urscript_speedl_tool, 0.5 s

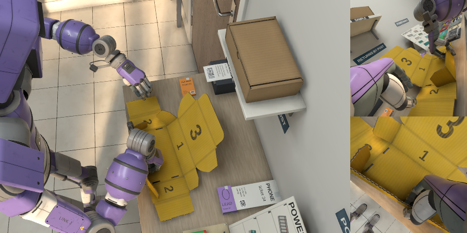R -138 1182 450, -51 85 -16, 81 53 25, 3, tips 16 41 121, 21 59 124, 4 60 124, -13 59 121. L -145 1111 701, 30 92 -25, -72 39 57, 19, tips 15 -29 124, 21 -64 125, 4 -63 125, -12 -62 122. Base. Camera 1214, -1 88 48, 100 2 0

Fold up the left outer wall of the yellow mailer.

speedl(in_tool([0.042, 0.001, 0.021, -0.05, 0.12, 0.18]), a=5) # right
rq_move(235) # right
set_thumb([-0.001, -0.026, 0.010]) # right
set_index([0.000, 0.012, 0.004]) # right
set_middle([0.000, 0.004, 0.003]) # right
set_ring([0.000, 0.000, 0.000]) # right
speedl(in_tool([-0.105, -0.077, 0.083, 0.59, 0.15, 0.26]), a=5) # left
rq_move(221) # left
set_thumb([0.000, -0.001, -0.001]) # left
set_index([0.000, 0.000, 0.000]) # left
set_middle([0.000, 0.005, 0.000]) # left
set_ring([0.000, 0.003, 0.000]) # left
set_base([0.000, 0.000, 0.000])
